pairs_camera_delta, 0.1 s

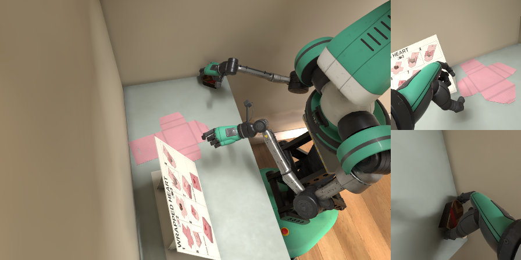R 80 -256 1698, 6 34 94, -87 -45 22, 86, tips 15 -4 125, 24 96 125, 6 97 126, -10 40 66, -22 39 59. L 70 34 1367, -44 32 84, 88 -3 47, 41, tips 15 -8 117, 15 -85 118, 6 -44 75, -10 -40 66, -21 -39 59. Base. Camera 1263, 0 -57 -82

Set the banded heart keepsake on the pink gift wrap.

R: position x=+0 y=+0 z=+0 grip=-18 thumb thumb_x=+1 thumb_y=+22 thumb_z=+2 index index_x=-1 index_y=-13 index_z=+2 middle middle_x=+0 middle_y=-9 middle_z=+0 ring ring_x=+0 ring_y=+0 ring_z=-4 little little_x=+1 little_y=+0 little_z=-3 | L: position x=+0 y=+0 z=+0 rotation rx=-0.1 ry=+0.1 rz=-0.1 thumb thumb_x=+0 thumb_y=+0 thumb_z=+0 middle middle_x=+0 middle_y=+0 middle_z=-1 ring ring_x=-1 ring_y=+0 ring_z=+0 little little_x=+1 little_y=+0 little_z=+1 | base forward=+0 left=+0 turn_left=+0.0
